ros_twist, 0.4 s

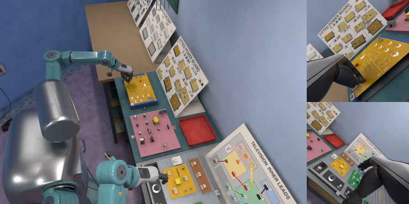R 402 -254 1120, 0 0 -100, 100 0 0, 96, tips 15 -12 123, 21 106 124, 4 106 125. L 479 486 909, 6 0 -100, -100 0 -6, 0, tips 15 -42 124, 17 -51 126, 6 -44 67. Base. Camera 318 -536 1916, 20 61 -76, 96 -28 3

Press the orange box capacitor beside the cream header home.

right_twist: {linear: {x: 0.000, y: 0.000, z: 0.000}, angular: {x: 0.00, y: 0.00, z: 0.00}}
right_gripper: {position: 0.096}
right_thumb: {thumb_x: 0.000, thumb_y: 0.000, thumb_z: 0.000}
right_index: {index_x: 0.000, index_y: 0.000, index_z: 0.000}
right_middle: {middle_x: 0.000, middle_y: 0.000, middle_z: 0.000}
left_twist: {linear: {x: -0.001, y: -0.001, z: 0.010}, angular: {x: 0.00, y: 0.00, z: 0.00}}
left_gripper: {position: 0.000}
left_thumb: {thumb_x: 0.000, thumb_y: 0.000, thumb_z: 0.000}
left_index: {index_x: 0.000, index_y: 0.000, index_z: 0.000}
left_middle: {middle_x: 0.000, middle_y: -0.003, middle_z: -0.007}
cmd_vel: {linear: {x: 0.000, y: 0.000}, angular: {z: 0.000}}
